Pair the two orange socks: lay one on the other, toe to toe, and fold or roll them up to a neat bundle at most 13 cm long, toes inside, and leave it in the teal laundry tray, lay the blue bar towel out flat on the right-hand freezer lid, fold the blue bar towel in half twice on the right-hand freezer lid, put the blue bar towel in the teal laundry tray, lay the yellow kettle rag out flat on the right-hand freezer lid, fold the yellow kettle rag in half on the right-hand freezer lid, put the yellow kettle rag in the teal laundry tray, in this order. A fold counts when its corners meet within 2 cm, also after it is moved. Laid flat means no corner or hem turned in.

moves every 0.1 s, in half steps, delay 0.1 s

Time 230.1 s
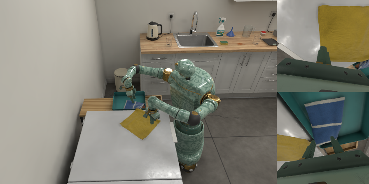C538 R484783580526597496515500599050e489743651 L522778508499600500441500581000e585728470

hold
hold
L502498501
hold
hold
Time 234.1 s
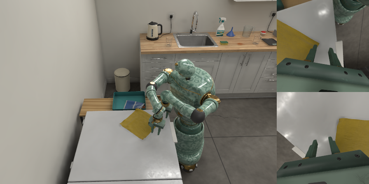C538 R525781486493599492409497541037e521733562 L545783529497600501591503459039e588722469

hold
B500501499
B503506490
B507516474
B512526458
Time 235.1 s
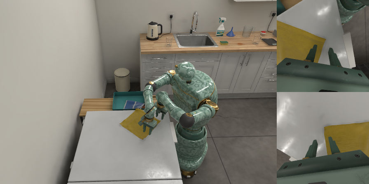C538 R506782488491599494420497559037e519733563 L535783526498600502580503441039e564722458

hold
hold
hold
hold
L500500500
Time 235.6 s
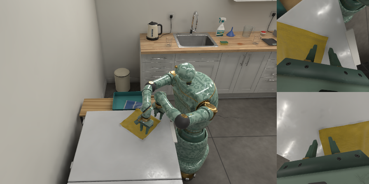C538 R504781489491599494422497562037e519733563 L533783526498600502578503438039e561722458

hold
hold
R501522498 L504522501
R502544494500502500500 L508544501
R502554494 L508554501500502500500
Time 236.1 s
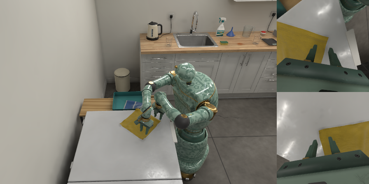C538 R504785488491599494422497562037e519736563 L534786526498600502578503438039e561724457

R502550494 L508550501
R503542497 L506542500
R503534499 L504534500
R500518500 L502520501
hold
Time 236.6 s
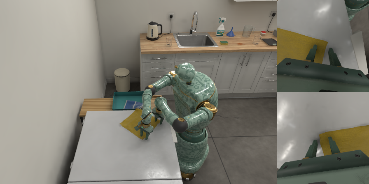C538 R504795487491599494422497563037e518742562 L535796526498600502578503437039e559729457

hold
hold
R497508503500500500493 L499510504502500501491
R496510505500500500485 L496510505502500501484
R494510504 L493510506501500503500
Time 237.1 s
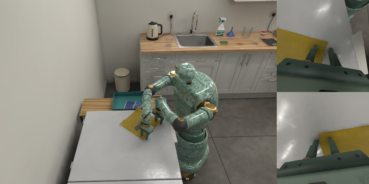C538 R503795487491599493422497563023e518742563 L535796526498600502578503437024e559729458

R494510504502500501490 L494510504499500502490
R492510505500500500490 L494510504500500500490
R492510505500500500495 L494510504501500498494
R490510505 L493510506
R490510505501502498495 L494512504
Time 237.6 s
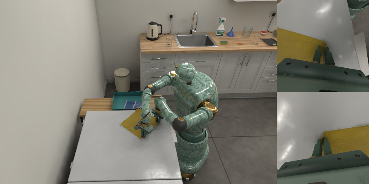C538 R503795489491599494422497563009e517742564 L534796528497600502578504437006e558730459

R490510505501500498495 L494512504
R490510503500500500500 L492512504498500499495
R492510504 L495510502
R493506502 L497506501
R492494504 L495494502
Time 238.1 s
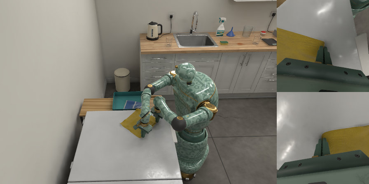C538 R501795489491599494422497563002e517741564 L533796528497600501578503437002e557729460

R492480505 L492482505
R491468507 L493468508
R495464507 L497466509
R499478504 L500478506
L499492502
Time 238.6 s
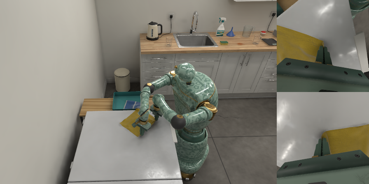C538 R500789491491599494422497563002e516738566 L531791530497600501578503437002e557725462

hold
R500498500
L502500501
hold
R497496501 L499498502
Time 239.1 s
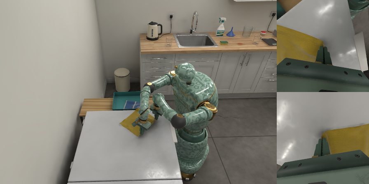C538 R499789491491599494422497563002e516737566 L531790530497600501578503437002e557725462

R481472517498500495500 L483472517497500501500
R462446535495500490500 L463444536494500504500
R445438550490500492500 L447438553492502505500
R439450556486500497500 L441450557491502507500
R434472559485498499500 L436472559495502509500
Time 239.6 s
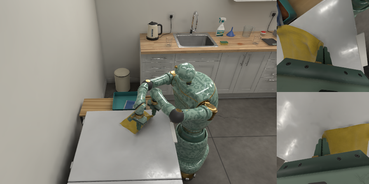C538 R491779499496599489423504563002e509732577 L522780538495600497577502437002e553717475

R429492559485498499500 L433492561497502508500
R432514556488500498500 L436514559500500506500
R438532552493500495500 L440532554502500507500
R447542545495500496500 L449542545502502505500
R458544534497500497500 L461544537503502503500
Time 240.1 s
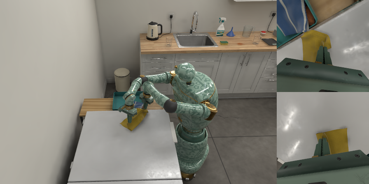C538 R474780514499598479422512562002e501737593 L505782552489599495577505436002e546720493

R473532522 L476532525
R488518510498500499500 L489518513
R497506501
hold
hold
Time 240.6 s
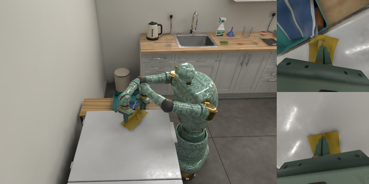C538 R469786518500598478422514562002e500740595 L501788557488599496576507436002e545724497

R490506511 L492506510
R477512521498500499500e494518515 L480510520501500498500
R471516528 L474512525499500497500
R471518528498500499500 L475514523
R474520525496498499500 L478518520499500497500
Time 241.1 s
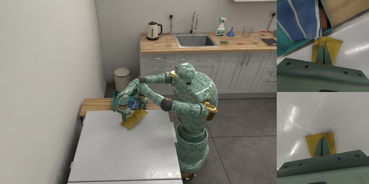C538 R464789523501597477422515561002e499743599 L496790561489599495577505436002e544727505

R477520521497498497510 L479520518499500497510
R484512513500500500500 L484512513500500500500
R493502508503502503510 L493502508502502505511
R496494505504502506500 L496496505505502508500
R493492506505502508500 L493494506507500509500
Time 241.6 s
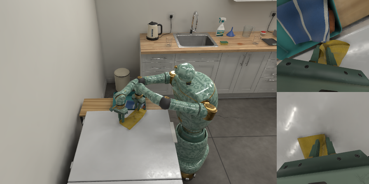C538 R459792527501597477422515561022e498744600 L492792564489599496576506435022e543730510

R487484512512504515500 L485486512512502513500
R481472517517504519500 L481472517517504519500
R490452511517504519500 L488452510516502521500
R499442504515504518503 L499442502513502517500
R503454499510502512500 L503454499509502512500
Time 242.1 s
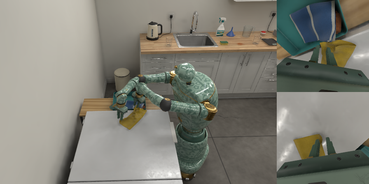C538 R456784530486598489424497565022e499736598 L489785567475596508573524436022e544726502

R503478499 L502476501
L500494500502500501500
R499498502
hold
hold
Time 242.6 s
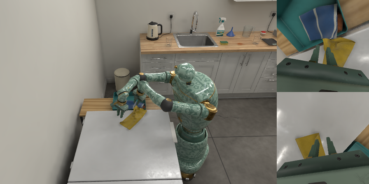C538 R456780530483598492424492565025e500733597 L489780567472595511572529436022e544725500

hold
hold
hold
hold
hold
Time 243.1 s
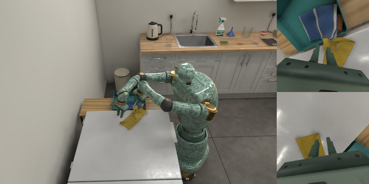C538 R456780530483598492424492565025e500733597 L489780567472595511572529436022e544725500

R488498509490500498513 L495518502494500493515
R477496517480500497515 L492538504488500487517
R478498520482500498500 L492544504487498484500
R490498509490498498500 L497536501488498487500
L501532498491498490500
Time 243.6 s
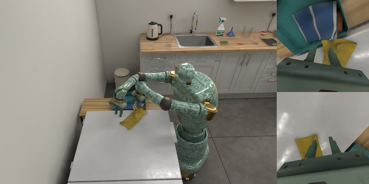C538 R452780533484597482424500565040e498736604 L487788567480598504574517435039e543729509

L503530499493498491489
L505518498496500494500
L508504496498500499484
L507496494500500500500
L506494496500500500491
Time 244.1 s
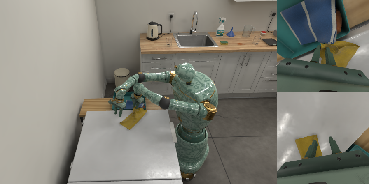C538 R452780532485597481424501564040e498736604 L488793567485599499575510435018e543731512

L505494498
L505494498500500500495
hold
L503498499
L503500499
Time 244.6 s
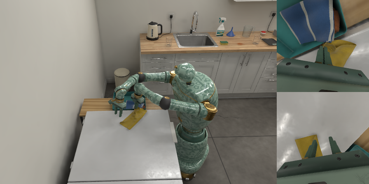C538 R452780532485597481424501564040e498736604 L489792566486599499575510435002e543730511

L503498497
L508488495
L514478490
L517474487
L517474487
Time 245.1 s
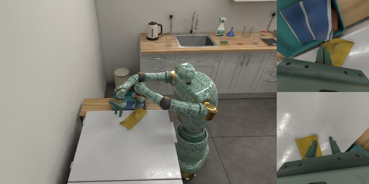C538 R452780532485597481424501564040e498736604 L491789564485599499575510435002e544727507

L511484493
L505494498
hold
hold
L502498501
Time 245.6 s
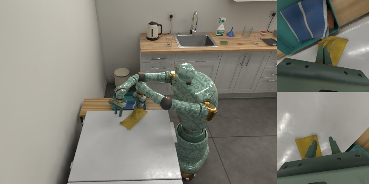C538 R452780532485597481424501564040e498736604 L493786563486599499575510435002e544725505

hold
R504500495 L505494498
R512504479503500497500 L517482489e504490478
R523510461506500496503 L528470481e506482466
R527512455508500495500 L532466476e509476463
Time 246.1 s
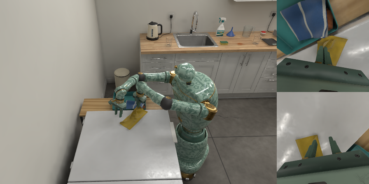C538 R454781530486597482424501564040e499736599 L495784561485599499575510435002e545723501

R525512462508500496500 L530470481e510480467
R515506476503500497500 L519480488
R506502489 L510490495
R503500497500500500500
L502498501
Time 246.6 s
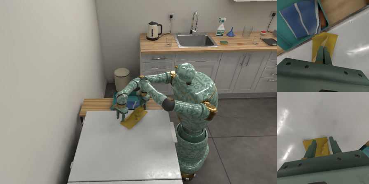C538 R458783522489598486424501565043e502736591 L500779557486599499575510435002e546720496

hold
hold
R517506519503500499500
R534518536503500497503
R536526537503500497500
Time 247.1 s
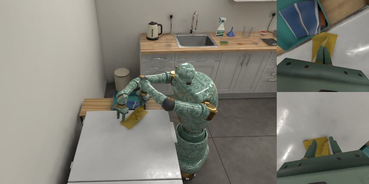C538 R460784524489599488424500564044e500737597 L500779557486599499575510435002e546720496

R525528526503500497500
R514534514
R504536506501500498489
R499522504
R496504505500500500489
